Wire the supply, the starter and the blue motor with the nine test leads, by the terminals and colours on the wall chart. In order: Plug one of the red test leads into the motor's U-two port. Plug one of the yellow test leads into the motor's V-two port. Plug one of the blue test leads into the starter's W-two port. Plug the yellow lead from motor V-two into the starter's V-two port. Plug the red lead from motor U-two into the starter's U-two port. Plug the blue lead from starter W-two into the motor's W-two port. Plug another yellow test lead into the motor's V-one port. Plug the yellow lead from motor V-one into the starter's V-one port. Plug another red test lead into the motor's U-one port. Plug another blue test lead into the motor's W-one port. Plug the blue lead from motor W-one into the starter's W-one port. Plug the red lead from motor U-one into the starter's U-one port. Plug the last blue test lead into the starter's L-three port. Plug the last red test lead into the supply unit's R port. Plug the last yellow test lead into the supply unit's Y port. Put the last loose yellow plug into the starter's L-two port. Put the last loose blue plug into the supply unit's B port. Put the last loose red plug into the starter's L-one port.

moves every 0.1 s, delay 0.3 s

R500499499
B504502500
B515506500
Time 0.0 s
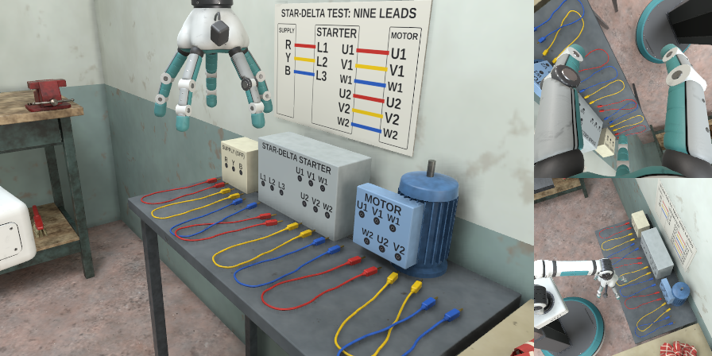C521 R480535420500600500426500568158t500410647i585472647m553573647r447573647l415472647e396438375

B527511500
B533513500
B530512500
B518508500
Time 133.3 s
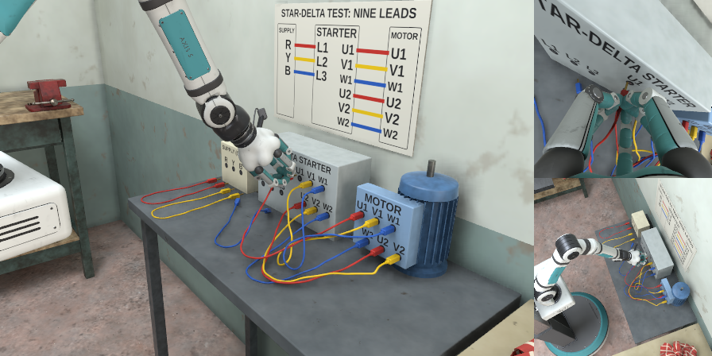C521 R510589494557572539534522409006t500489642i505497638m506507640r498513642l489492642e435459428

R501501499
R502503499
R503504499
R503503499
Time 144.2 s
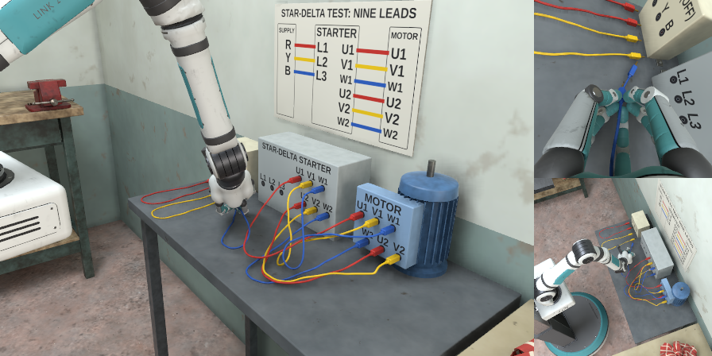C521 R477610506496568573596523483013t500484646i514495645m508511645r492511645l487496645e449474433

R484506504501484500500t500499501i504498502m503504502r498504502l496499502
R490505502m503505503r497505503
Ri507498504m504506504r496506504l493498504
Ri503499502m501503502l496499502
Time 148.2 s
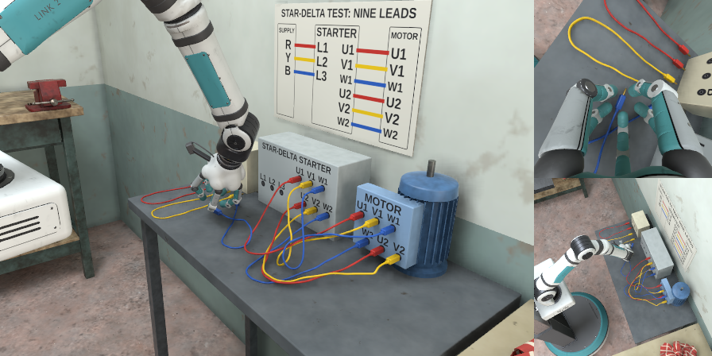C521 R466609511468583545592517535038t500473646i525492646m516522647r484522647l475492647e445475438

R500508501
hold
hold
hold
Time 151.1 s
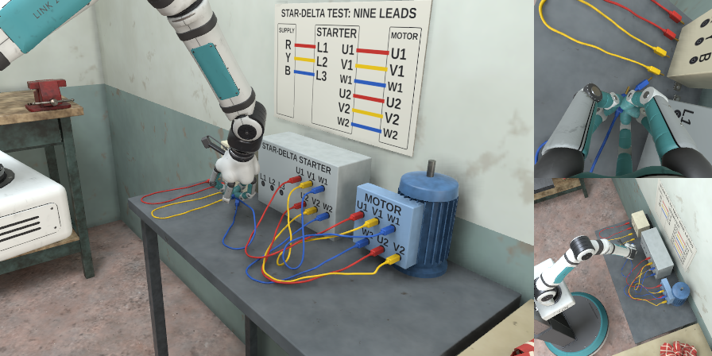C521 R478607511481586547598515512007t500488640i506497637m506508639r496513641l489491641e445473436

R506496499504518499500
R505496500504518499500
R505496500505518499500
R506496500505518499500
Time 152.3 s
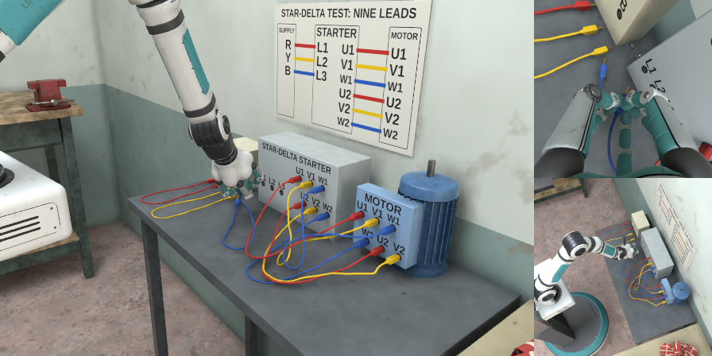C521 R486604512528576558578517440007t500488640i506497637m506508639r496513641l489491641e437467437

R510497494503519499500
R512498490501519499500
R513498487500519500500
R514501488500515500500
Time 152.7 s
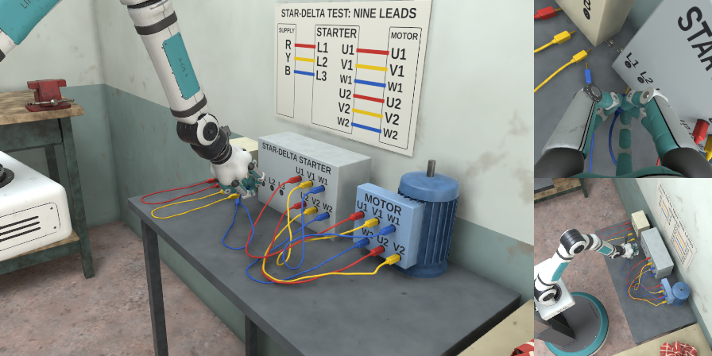C521 R490602512543573553560521423007t500488640i506497637m506508639r496513641l489491641e434467439

R515504494500509500500
R511504498500505500500
R505501499
Rl522515481
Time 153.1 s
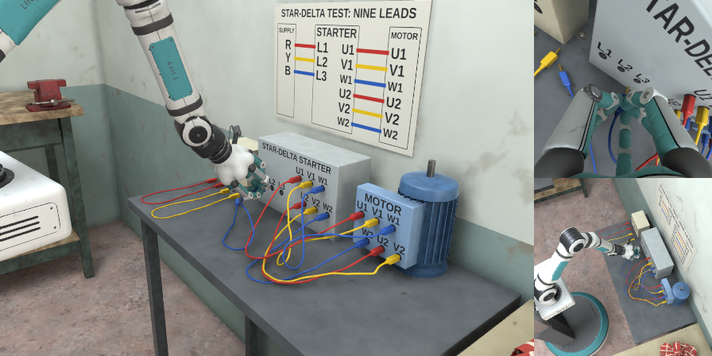C521 R495602508556572541539521410007t500488640i506497637m506508639r496513641l489491641e433468441

hold
hold
R504499502500500501500
R509500505499499502500
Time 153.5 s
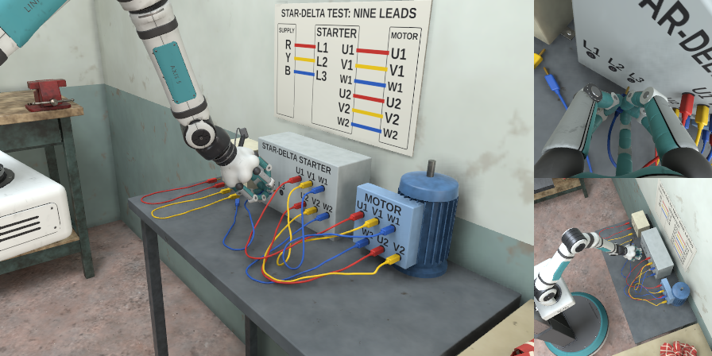C521 R498603507557572538535521409007t500488640i506497637m506508639r496513641l489491641e434469442

R510501504498499502500
R507503501
R503504500500500501500
R502502499r507476481
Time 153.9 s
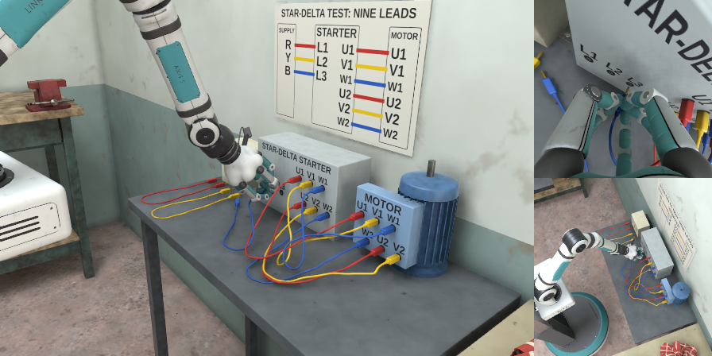C521 R501604509556574538535521409007t500488640i506497637m506508639r496513641l489491641e435470442

R502500499
R503500500
R505500502
R507499504
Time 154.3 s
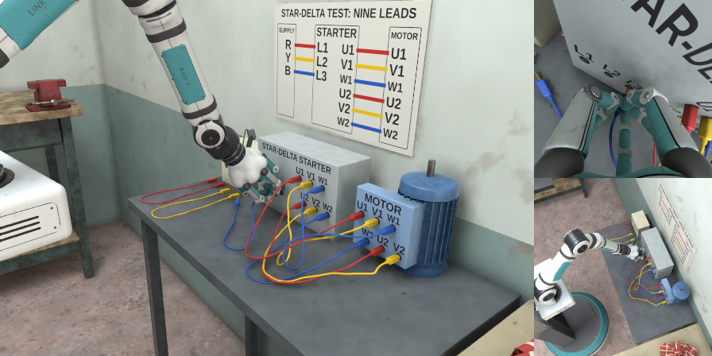C521 R502605509555575538535520409007t500488640i506497637m506508639r496513641l489491641e436472442

R510499506501500499500i486505488
R511499507
R510498506501500498500
R507498504501500499500r511478481l523514481
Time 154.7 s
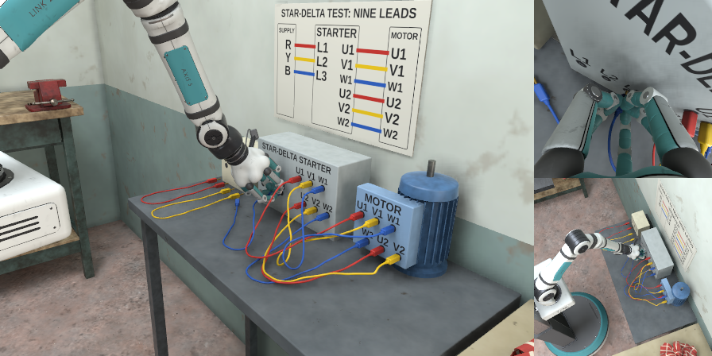C521 R504606511555574538535520409007t500489640i505498637m506508639r496513641l488491641e437473443

R503498501i487505489
R499498498500500501500
R498498497
hold
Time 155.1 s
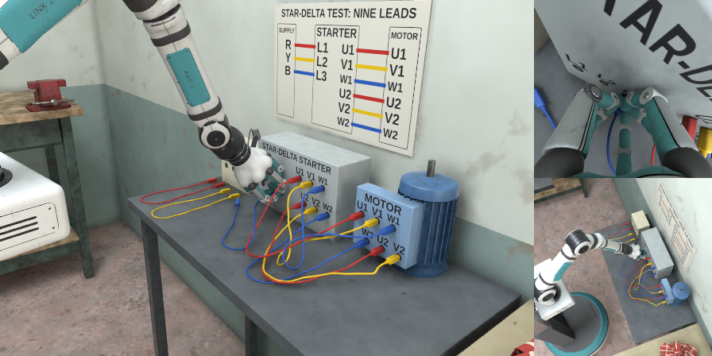C521 R505606512556574538535521409007t500489640i504498636m506508639r496513641l489491642e438474443

hold
Rt500510493i488504491m490486488r510481485l520511484
Rt500504497i495502496m495494495r504491494l509505494
Rt500499500i500500499m499500500r499500500l500500501
Ri501500500m500501500l499500500
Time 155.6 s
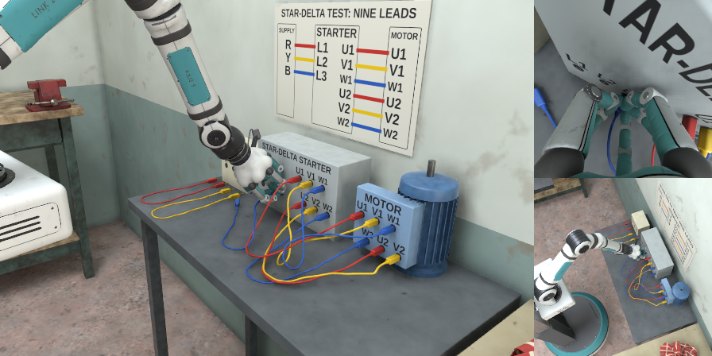C521 R505605512555574538535521409008t500488640i505498637m506508639r496513641l489491642e438473443

R499499498m500501500r499500500
R499499498t500500499i501500500m500500499r500500499l500500499
Rt500499499i502500500m501501499r499501499l499500499
Rt500493502i509497503m504506502r495505501l491499501
Rt500490503i514496506m507509504r492507502l488500502
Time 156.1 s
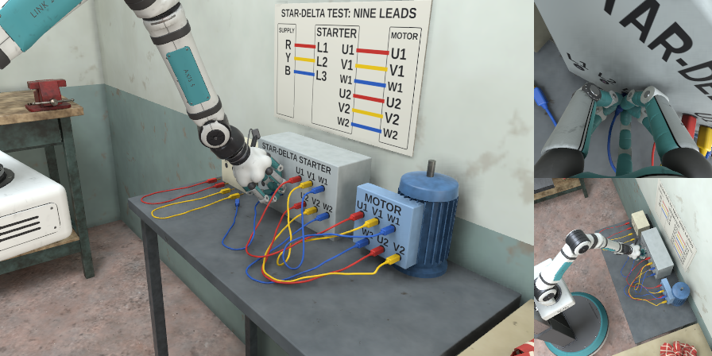C521 R505605511555574538535521409013t500486641i507497637m507510640r495515643l487490643e437473443

Rt500488504i519494508m508510505r491507503l488500503
Rt500491504i522493509m506509504r492505503l491500503
Rt500494503i525492509m504506503l495500502
Ri527492510r497502502
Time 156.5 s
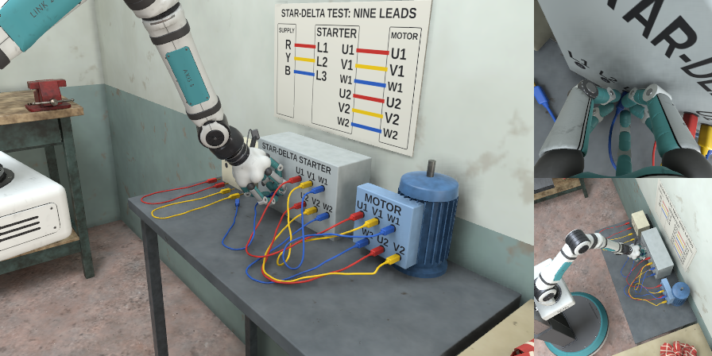C521 R504606511555574538535521409027t500478643i511496638m512516642r489520643l479490644e437473443

R503497501t500498501i529491509m502502501r498501501l498500501
R503496500i530491509
R502496499i531490506
R501495499i530490505
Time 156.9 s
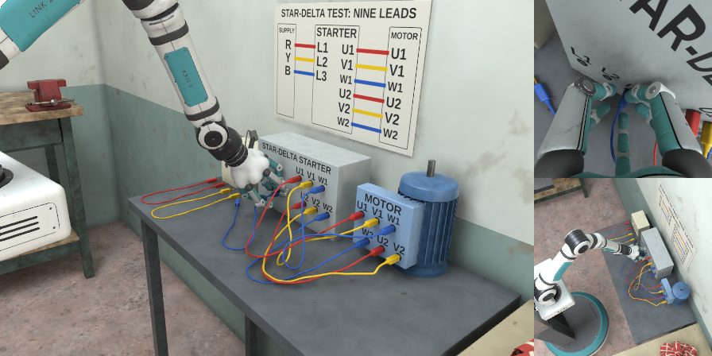C521 R503606510555575538535520409042t500471646i518494643m517523646r483524646l472490646e437473443

R499495498i529491504
R497493496t500501500i515495503r500499500l501501500
R494488493i501499500m499500500
R490482491t500506498i486504495m495494497r505493497l508503497
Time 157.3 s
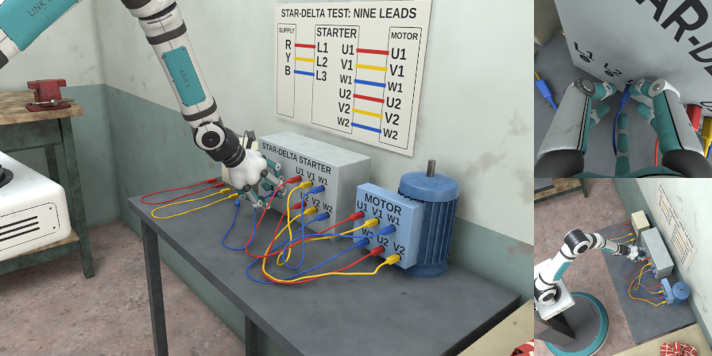C521 R502606509555574538535521409044t500470647i529491647m518524646r482524646l471490647e437472443

R480481494t500515493i470509487m488483490r513483490l520507490
R472482501500500500500t500523487i463512478m481474481r519474481l530510481
R469488516t500497502i503499502m503504503r498504503l496499503
R470495530i513496508m508511508
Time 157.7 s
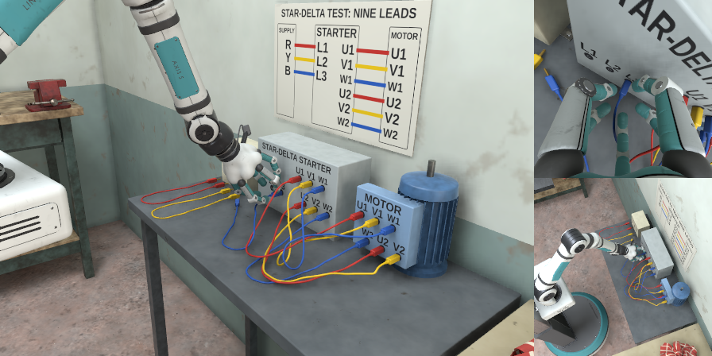C521 R498601507555574538535521409037t500473646i529490647m516522645r484521645l475492645e434468440

R470499537500500499500
R470499539501500499500
R469498539r498502501
R469499539m501501501
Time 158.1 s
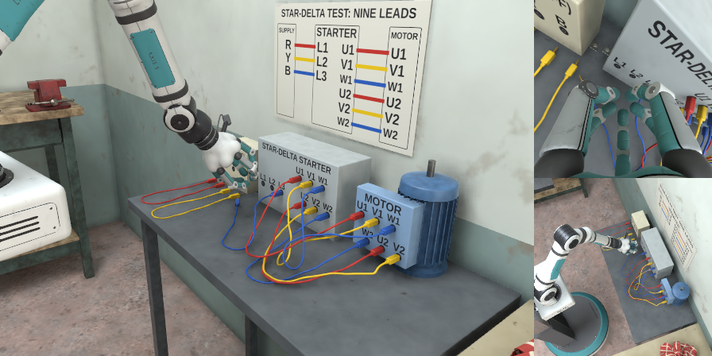C521 R485597516556574538535521409029t500476645i521493644m513518644r487518645l479493645e426464442

R470499540501500499500
R471500540
R474505541
R479511541501499499500
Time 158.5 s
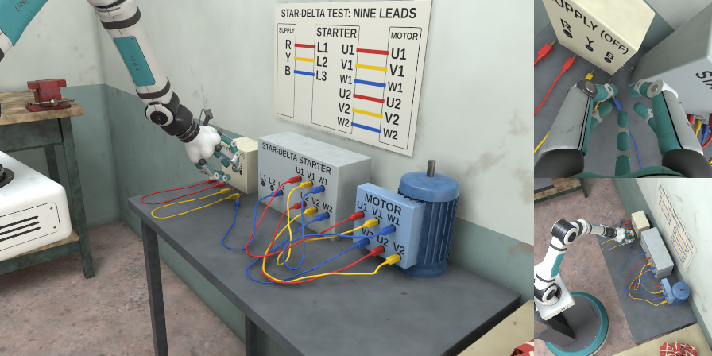C521 R472597533556573538535521409037t500473647i525492646m516521646r485521647l475492647e418469449

R486519539
R493525535
R498525524
R502520512
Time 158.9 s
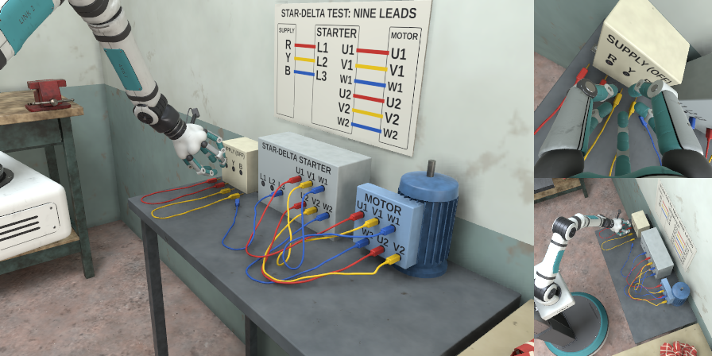C521 R462601551557572539536521409037t500473647i525492646m516522647r484521647l475492647e412478458

R503511503
hold
R500499499
hold
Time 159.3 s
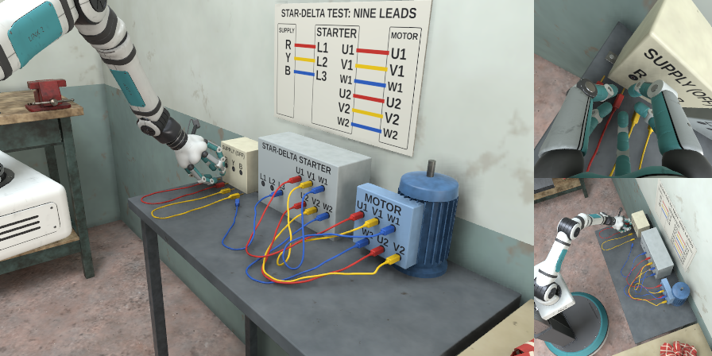C521 R461611561557572539536521409037t500473647i525492646m516522647r484521647l475492647e411491466

hold
R503503499501499500500
R506509499501498500500
R506512499
R504511500t500501500m499499500r501499500l501500500
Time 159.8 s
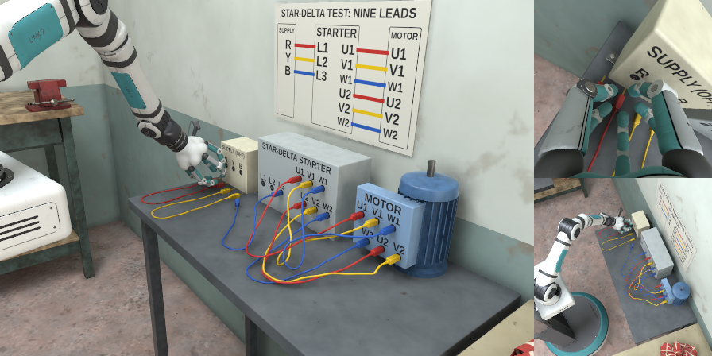C521 R461611561557572540536521409037t500473647i525492646m516522647r484521647l475492647e411493466

R502506500i499500499m499498499l502501499
R501503499t500508497i490503496m493491495r506491496l510504496
Rt500515492i479507489m487482488r511483489l519507489
R500502498t500520489i473509484m483477483r515478483l526509484
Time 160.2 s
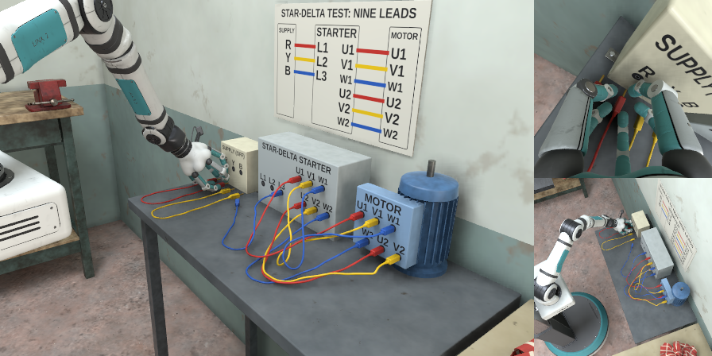C521 R463616561557572541538522410037t500473647i525492646m516521647r485521646l476492646e413496467

Rt500517490i477508484m486481484r514478483l524510483
R500499499i485506489m490487489r510480485l520512485
Rt500504498i494503496m494493495r505486492l512510491
R501500500t500508495i488505491m491488490r508482486l518512486
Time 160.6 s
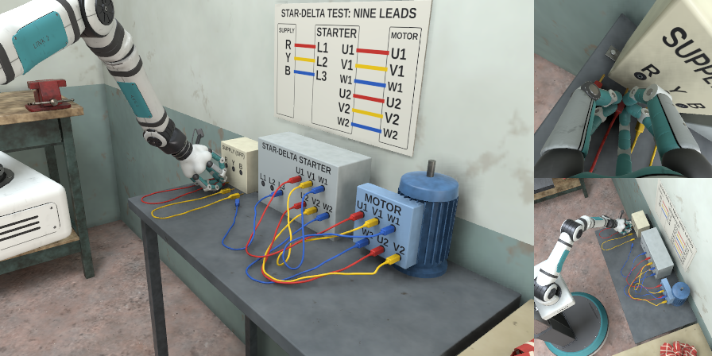C521 R463617561556572541538522410009t500487640i509496639m506508638r495514641l488492641e413497468

Rt500511492i484506487m489484486r511478482l522514482
R501498499t500512492
R497490497
R493482494
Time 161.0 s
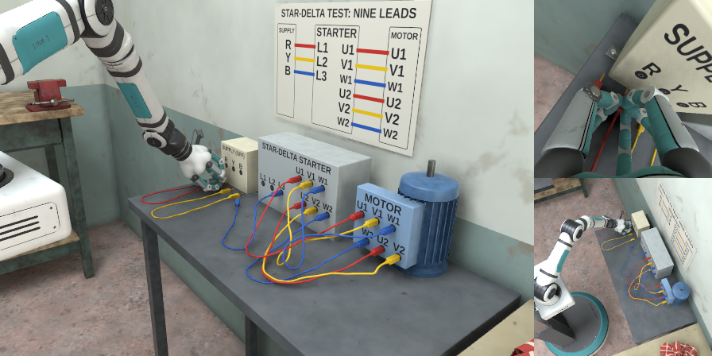C521 R463618561557572541538522410007t500488640i507497638m505508638r496513641l489491641e413497468

R487476492
R484472492500501500500
R486472496
R490475500500502501500
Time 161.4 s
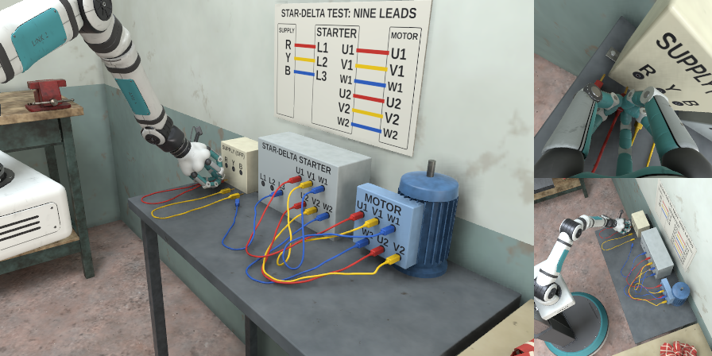C521 R462614560557572541538522410006t500489640i507497638m506507638r497513641l489491641e412494467

R498486504
R506497507500501500500
R507503505
hold
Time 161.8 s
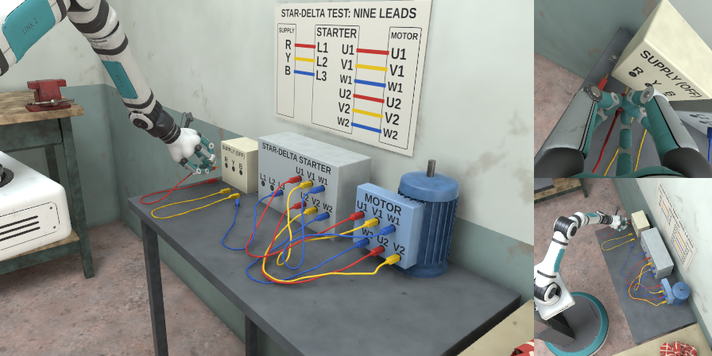C521 R456604559557572540536522409006t500489640i507497638m506507638r497513641l489491641e409485463

hold
hold
hold
R505499502501502497500
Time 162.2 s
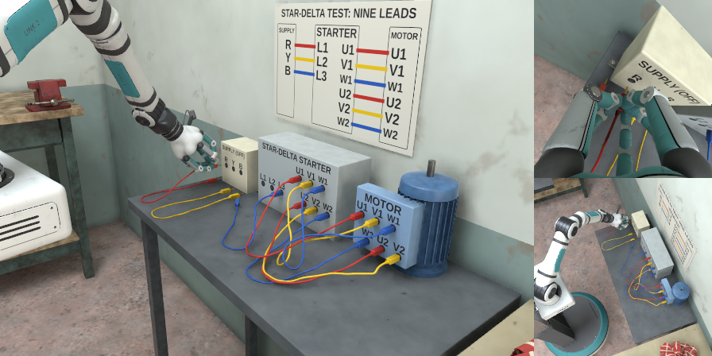C521 R458604561557572540535522409006t500489640i507497638m506507638r497513641l489491641e409487464

R509500505502503495500
R508502504502502497500
R505503500
R504502499
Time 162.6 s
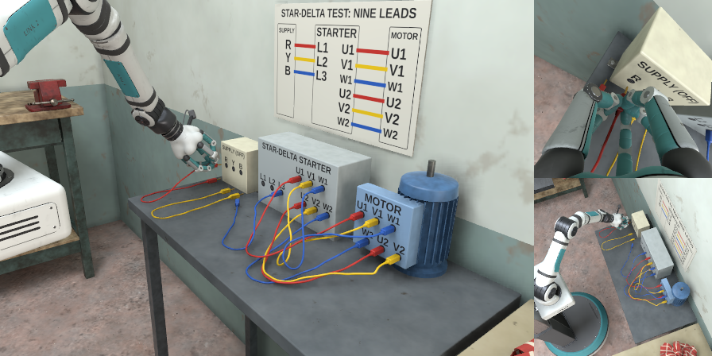C521 R459603562559571539535522409006t500489640i507497638m506507638r497513641l489491641e409488465

R503502499
R502501500
R502500500
R503499500
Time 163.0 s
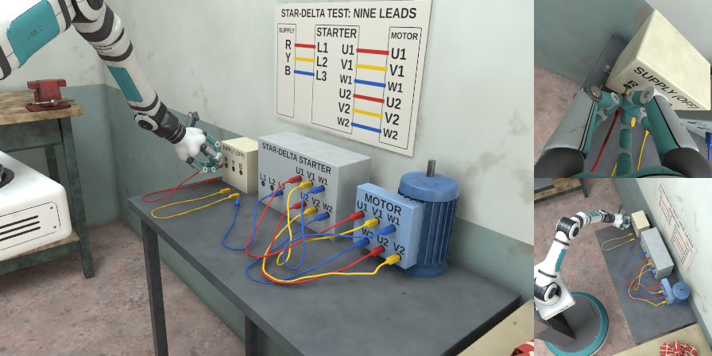C521 R461605563561568539534523409006t500489640i507497638m506507638r497513641l489491641e410491466

R504499501
hold
hold
hold
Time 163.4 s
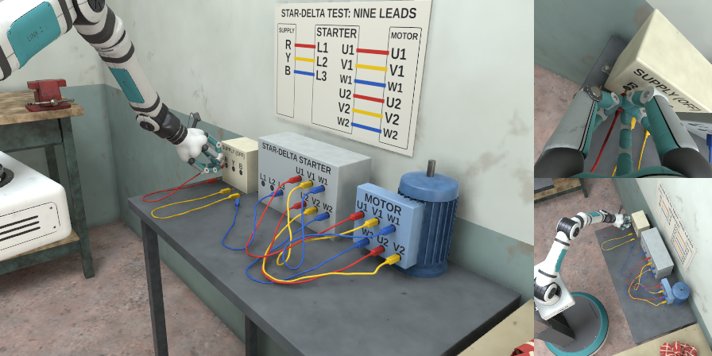C521 R462605564561568540534523409006t500489640i507497638m506507638r497513641l489491641e410492466

R505499502
R508499504
R509499505502500498500
R509498505503500496500
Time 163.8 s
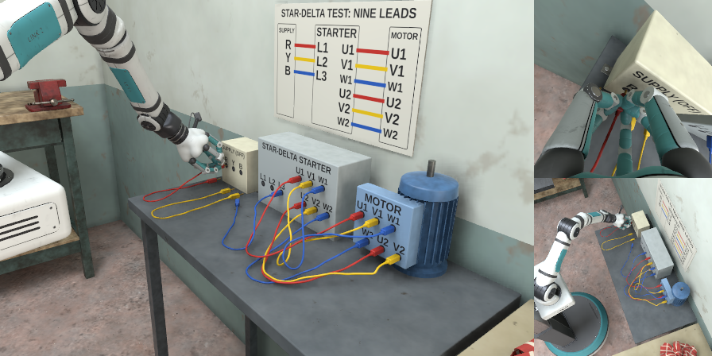C521 R463605564561568540534523409006t500489640i507497638m506507638r497513641l489491641e411492466

R508499504
R505498503
R502498500500500501500
R499498498499500503500
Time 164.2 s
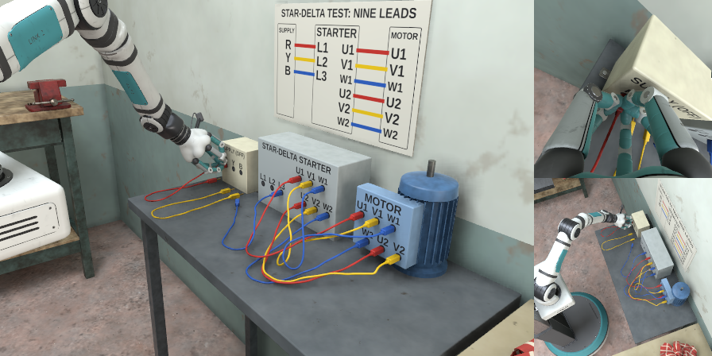C521 R465606566563566541534523409006t500489639i507497638m506507638r497513641l489491641e411494467

R498498497
hold
Rm488485486
hold
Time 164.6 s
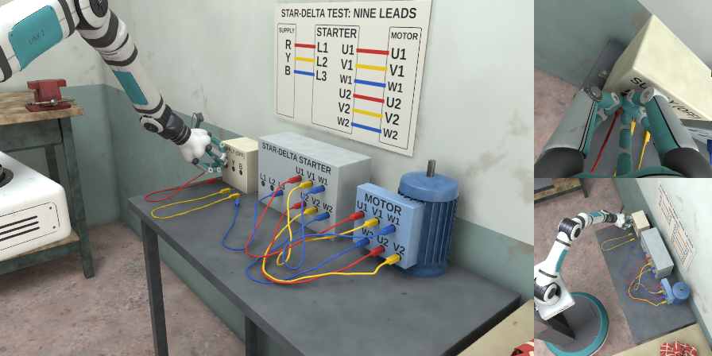C521 R465606566562568540534523409006t500489640i507497638m506507638r497513641l489491641e411494467

Rt500508495i488505491m491488490r508484488l517510487
Rt500503498i496502497m497496497r503494496l506504496
R499498498499500500500t500499500i501500500m501500500r499500500l499500500
hold
Rt500500499m500500499r500500499
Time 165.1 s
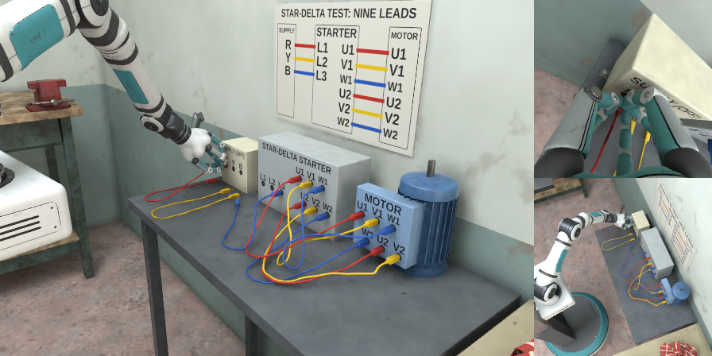C521 R464606565562568540534523409007t500489640i507497638m506507639r497513641l489491641e411493467

Rt500495501i506498502m503505502r495503501l495500501
Rt500488504i514496505m508511505r491508503l488499503
Rt500487505i516496507m509513506r490508504l487499504
Rt500489504i516496506m507511505r490507503l489500503
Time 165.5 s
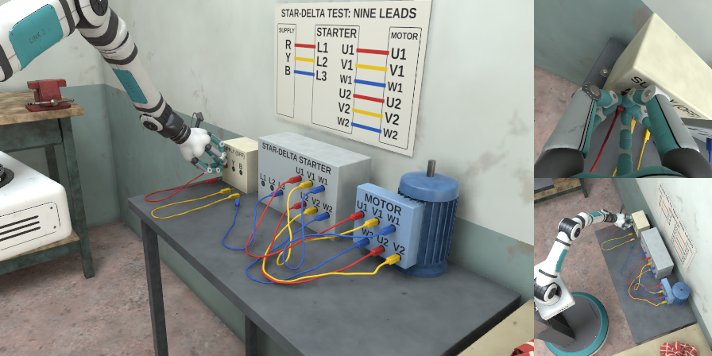C521 R464605565562568539534522409013t500485641i510496639m508509639r495516642l486490642e411493467

Rt500494502i517495506m505507503r494504502
R502497499t500496501i518495506r496502501l496501501
R501497499t500498501i520494506m502502501
R501497498i521494507m501502501
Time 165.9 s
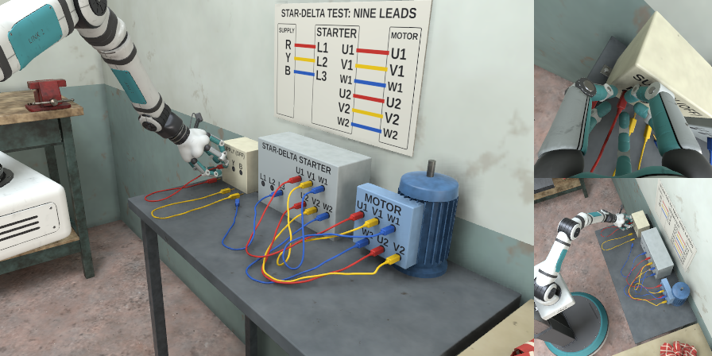C521 R463606565562568539534522409038t500472645i517494642m516521645r485523646l474490646e411493467

R499497497i521493506
R498496496i520494505
R496495495i518494503
R494493494t500502500i504499501m499499500r500499500l501500500
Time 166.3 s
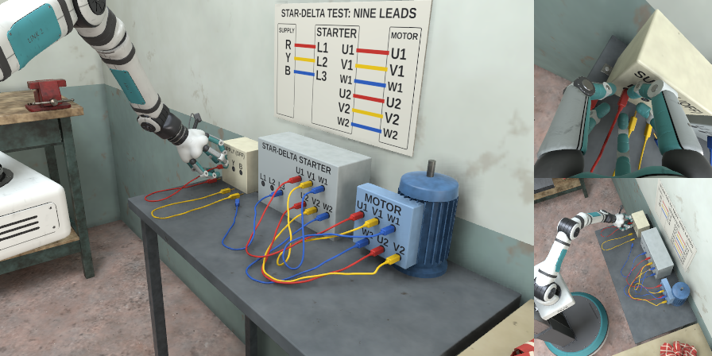C521 R463606564562568540534522409044t500470647i524492646m518524646r483524646l471491646e411493467

R490488492t500501500i498500499r499500500
R488482488t500507497i483505494m493491496r506492496l510503496
R491480479500498501500t500516492i470509486m486480488r514481489l523508488
R498483472499495502500t500500501i499500500m500500501r500501501l500500501
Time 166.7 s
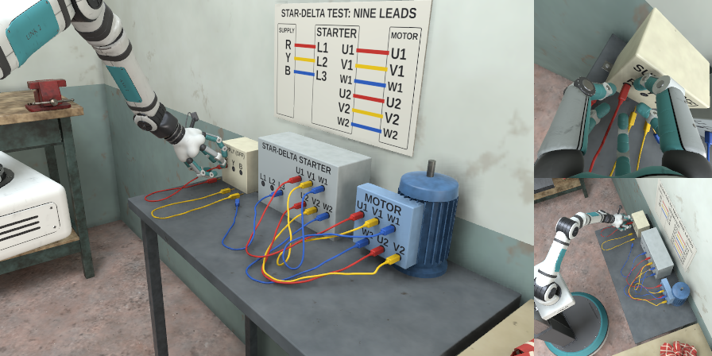C521 R460604562562568539534522409044t500471647i537488649m518524647r482524646l472491646e410490466

R510493470498493502500t500496503i504499504m504505504r497504504l494498504
R520506473498493502500i510497506m507510506
R521521484498494502500
R517530495499495502500
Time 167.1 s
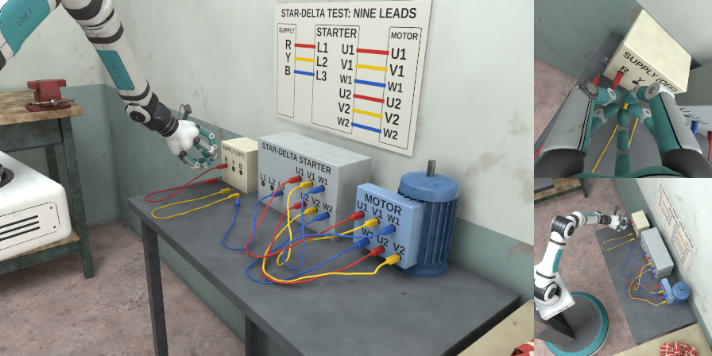C521 R458597553558569542538522410023t500478644i519494642m510514642r489515642l483495642e408479460

R511528501
R506520502500499500500
R502510501
hold
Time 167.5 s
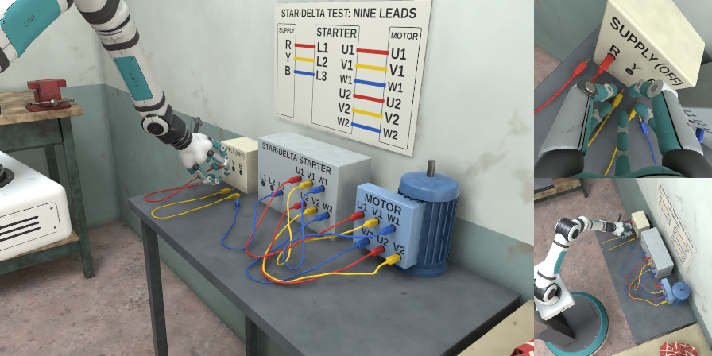C521 R466607548553572545545521413037t500473647i525492646m516521646r484521647l474492647e415480459

hold
hold
R503505499500504501500
R505511499500507501500
R505513499500506501500
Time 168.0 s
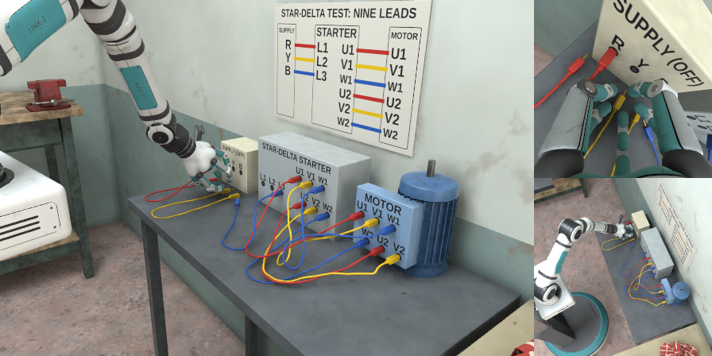C521 R467611549553572545545521413037t500473647i525492646m516522646r484521647l474492647e417485461

R504509500t500502500i499500500m499499500r501498500l502501500
R502505499t500503499i498501499m498498499r502497499l504501499
R501503499t500509496i488504495m493490495r507490495l512504495
Rt500517491i477508487m486481487r513481487l521508487
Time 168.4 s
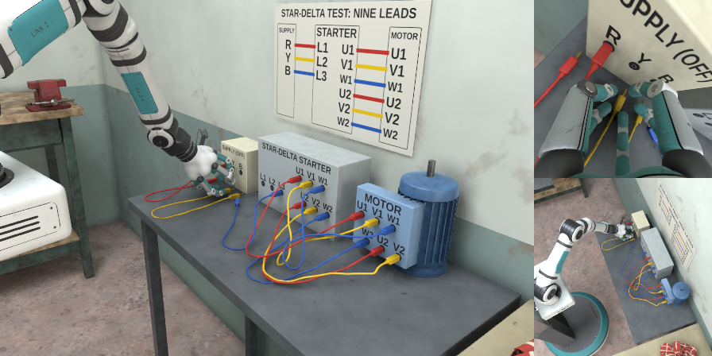C521 R468615549555573541539522410037t500473647i525492646m516522646r484521647l474492647e417489463

R500501499t500518490i476508485m485479485r514480485l523509485
R500500498t500518489i477508483m486480483r514477481l524511481
R500500498t500511494i486505491m490487490r509480486l519512486
R500500499t500513492i484506488m488484486r511477482l522514482
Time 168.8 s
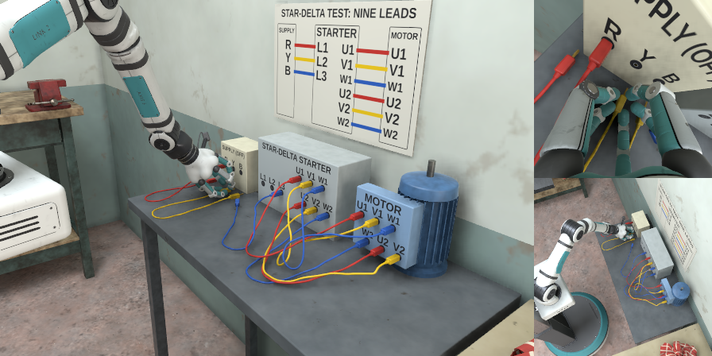C521 R469617550555573541538522410019t500482643i515495642m509513642r492515643l484492643e418490464

hold
Rl522514481
R499496498r510477481
R497488496t500510493i487505490m489486488r509479484l520513484
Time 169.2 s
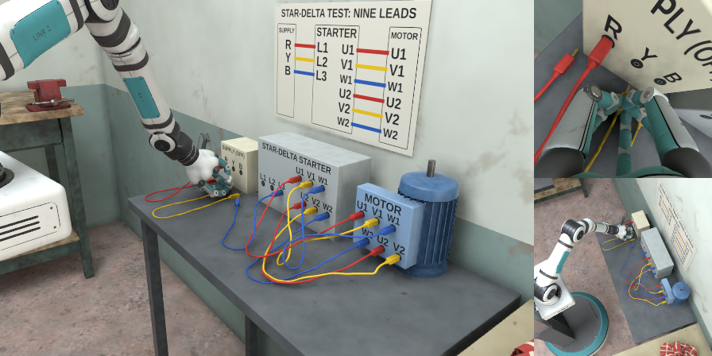C521 R469618550555573541538522410007t500488640i506497637m506508639r497513641l489491641e418491464

R494480495t500505497i493503496m493491493r505485490l513510490
R490474498
R486473501500502500500i493503495
R487473504500503500500t500507496l514510490
